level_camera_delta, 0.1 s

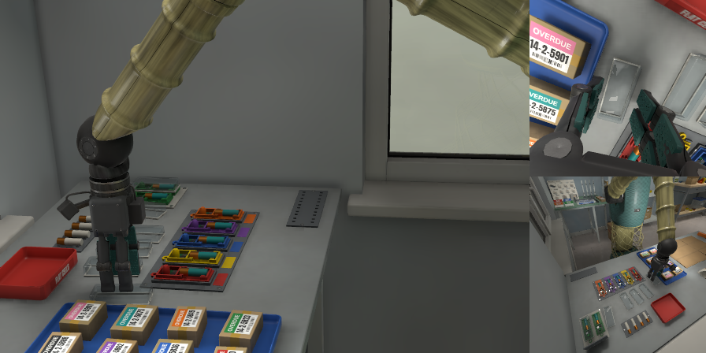R -262 604 1182, 0 100 -1, 4 1 100, 49. Base. Camera 655, -1 35 94, 100 4 0

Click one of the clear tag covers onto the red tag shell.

R500507500 B500500500
